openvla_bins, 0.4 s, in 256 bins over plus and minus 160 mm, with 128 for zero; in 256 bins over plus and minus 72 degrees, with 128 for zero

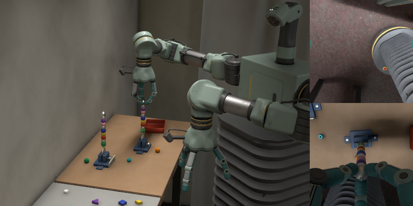R -47 -6 1906, -2 94 34, 74 -21 64, 11, tips 0 -14 146, 12 7 145, -12 6 145. L 123 204 1348, -2 94 34, -51 -30 81, 142, tips 0 82 147, 71 -41 147, -71 -41 147. Base. Camera 844, 2 -94 -34

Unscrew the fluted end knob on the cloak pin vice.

128 128 128 130 49 99 0 128 128 128 128 128 128 128 128 128 128 128 128 128 128 128 255 128 128 128 128 128 128 128 128 128 128 128 128
